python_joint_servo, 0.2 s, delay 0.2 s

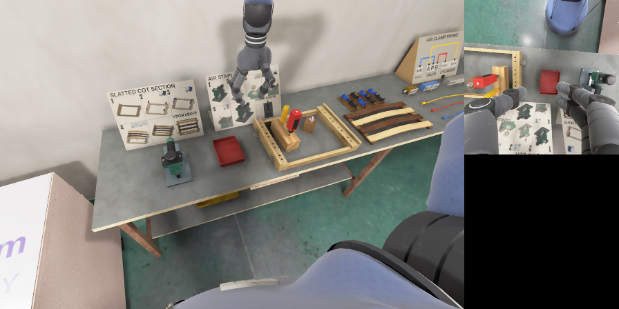R joints 125 42 -125 113 -71 20 64, 712 -272 406, 0 0 -100, -3 100 0, 55, tips 0 -40 176, 15 37 178, -15 37 178. Torso joints 841. Base. Head -17 51. Camera 130 -29 851, 60 -18 -78, -29 -96 0
arm.servo_j([2.184, 0.737, -2.180, 1.969, -1.242, 0.340, 1.124])
arm.gripper.move(0.055)
arm.move_thumb(0.000, -0.040, 0.176)
arm.move_index(0.015, 0.037, 0.178)
arm.move_middle(-0.015, 0.037, 0.178)
torso.move(0.841)
base.move(0.000, 0.000, 0.000)
head.move(-0.291, 0.888)

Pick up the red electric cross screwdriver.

arm.servo_j([2.185, 0.834, -2.264, 1.888, -1.249, 0.304, 0.933])
arm.gripper.move(0.058)
arm.move_thumb(0.000, -0.041, 0.176)
arm.move_index(0.015, 0.039, 0.178)
arm.move_middle(-0.015, 0.039, 0.178)
